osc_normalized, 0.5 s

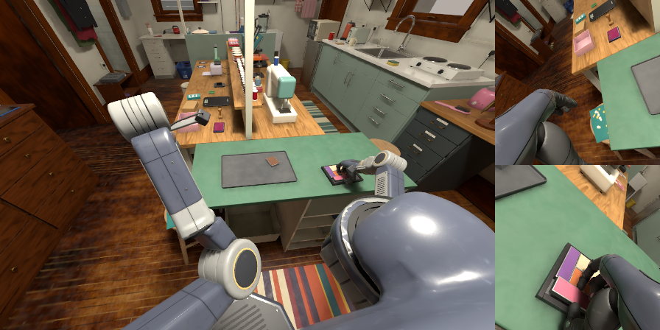R 348 -662 17, -2 -1 -100, 95 -30 -2, 10, tips 18 29 107, 19 63 108, 6 45 63, -10 42 56, -22 42 51. L 509 -12 272, 0 0 -100, -100 0 0, 96, tips 15 12 123, 21 -106 124, 4 -106 125, -13 -107 122, -28 -104 102. Camera 105 -40 616, 63 -32 -71, -45 -89 0

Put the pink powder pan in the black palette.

[-0.006, 0.007, -0.011, -0.111, -0.190, -0.014, 1.00, 0.000, 0.000, 0.000, 0.000, 0.000, 0.000, 0.000, 0.000, 0.000, 0.000, 0.000, 0.000, 0.000, 0.000, 0.000, 0.000, 0.000, 0.000, 0.000, 0.000, 0.000, -1.00, 0.000, 0.000, 0.000, 0.000, 0.000, 0.000, 0.000, 0.000, 0.000, 0.000, 0.000, 0.000, 0.000, 0.000, 0.000]
